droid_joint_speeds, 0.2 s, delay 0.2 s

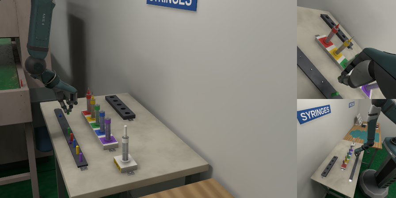R joints 8 46 145 -49 0, 413 -37 108, 1 0 -100, 99 -15 1, 0, tips 15 39 125, 17 55 126, 6 44 69. Torso joints 799. Base. Camera -145 -1120 597, 64 69 -34, 74 -67 3

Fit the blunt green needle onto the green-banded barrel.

[0.10, -0.20, -0.43, 0.59, 0.01, 1.00, 0.000, 0.000, 0.000, 0.000, 0.000, 0.000, 0.000, 0.000, 0.000, 0.000, 0.000, 0.000, 0.00]
